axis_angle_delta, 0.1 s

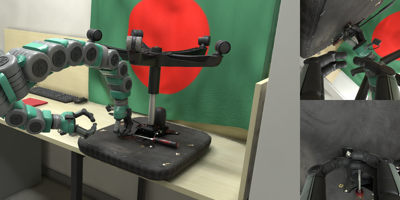R 814 -332 77, 12 -6 -99, 99 -8 13, 0, tips 0 -9 128, 12 10 130, -12 5 129. L 682 -267 157, 75 -65 -13, 57 53 63, 12, tips 0 15 129, 12 -14 130, -12 -14 130. Camera -406 -932 591, 90 36 -25, 39 -92 7

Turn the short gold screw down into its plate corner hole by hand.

right position: -0.3 0.3 -0.2; rotation: 0.12 -0.06 -0.99 31.3; thumb: 0.0 0.1 0.0; index: 0.0 -0.2 -0.1; middle: 0.0 0.0 0.0
left position: 0.0 0.0 0.0; rotation: -0.89 -0.25 0.39 0.1; gripper: 1.2; thumb: 0.0 0.0 0.0; index: 0.0 0.0 0.0; middle: 0.0 0.0 0.0
